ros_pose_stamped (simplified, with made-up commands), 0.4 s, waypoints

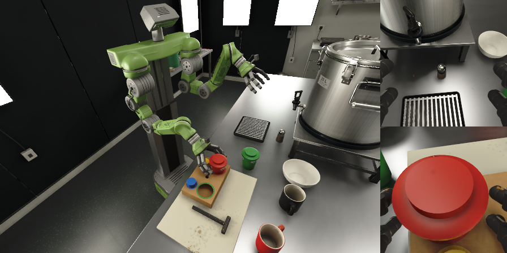R 569 -158 79, 78 8 -62, 10 -100 -1, 102, tips 18 -59 146, 18 59 147, -18 59 147, -18 -59 146. L 543 261 339, 78 11 -61, 14 -99 1, 110, tips 18 63 147, 18 -63 147, -18 -63 147, -18 63 147. Base. Camera 913 -609 751, -60 53 -60, 70 71 -8
right_pose: {position: {x: 0.5687, y: -0.1584, z: 0.0788}, orientation: {x: -0.898, y: -0.042, z: -0.437, w: 0.025}}
right_gripper: {position: 0.1019}
right_thumb: {thumb_x: 0.0182, thumb_y: -0.0593, thumb_z: 0.1465}
right_index: {index_x: 0.0184, index_y: 0.0586, index_z: 0.1468}
right_middle: {middle_x: -0.0184, middle_y: 0.0586, middle_z: 0.1466}
right_ring: {ring_x: -0.0184, ring_y: -0.0589, ring_z: 0.1463}
left_pose: {position: {x: 0.5430, y: 0.2605, z: 0.3386}, orientation: {x: -0.896, y: -0.066, z: -0.439, w: 0.029}}
left_gripper: {position: 0.1100}
left_thumb: {thumb_x: 0.0184, thumb_y: 0.0628, thumb_z: 0.1466}
left_index: {index_x: 0.0184, index_y: -0.0632, index_z: 0.1467}
left_middle: {middle_x: -0.0184, middle_y: -0.0632, middle_z: 0.1467}
left_ring: {ring_x: -0.0184, ring_y: 0.0629, ring_z: 0.1470}
base: {forward: 0.0000, left: 0.0000, turn_left: 0.000}

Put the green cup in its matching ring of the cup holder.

right_pose: {position: {x: 0.5648, y: -0.1590, z: 0.0871}, orientation: {x: -0.898, y: -0.042, z: -0.437, w: 0.025}}
right_gripper: {position: 0.1018}
right_thumb: {thumb_x: 0.0182, thumb_y: -0.0587, thumb_z: 0.1463}
right_index: {index_x: 0.0184, index_y: 0.0590, index_z: 0.1467}
right_middle: {middle_x: -0.0184, middle_y: 0.0590, middle_z: 0.1465}
right_ring: {ring_x: -0.0184, ring_y: -0.0593, ring_z: 0.1463}
left_pose: {position: {x: 0.5428, y: 0.2606, z: 0.3388}, orientation: {x: -0.896, y: -0.066, z: -0.439, w: 0.030}}
left_gripper: {position: 0.1104}
left_thumb: {thumb_x: 0.0184, thumb_y: 0.0630, thumb_z: 0.1465}
left_index: {index_x: 0.0184, index_y: -0.0635, index_z: 0.1463}
left_middle: {middle_x: -0.0184, middle_y: -0.0635, middle_z: 0.1463}
left_ring: {ring_x: -0.0184, ring_y: 0.0633, ring_z: 0.1470}
base: {forward: 0.0000, left: 0.0001, turn_left: 0.000}
